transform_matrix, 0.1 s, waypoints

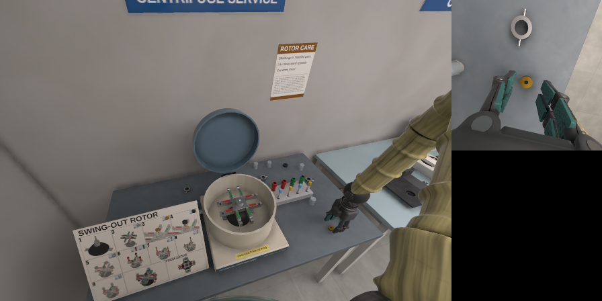R 426 -655 48, 1 0 -100, -100 10 -1, 50. Base. Camera 133 -26 853, 75 -23 -62, -29 -96 0
matrix: -0.096 -0.995 0.009 0.426 -0.995 0.096 -0.002 -0.655 0.002 -0.009 -1.000 0.048; gripper: 0.050
base: 0.000 0.000 0.000

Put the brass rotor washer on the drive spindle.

matrix: -0.097 -0.995 0.009 0.426 -0.995 0.097 -0.001 -0.656 0.000 -0.009 -1.000 0.048
base: 0.000 0.000 0.001
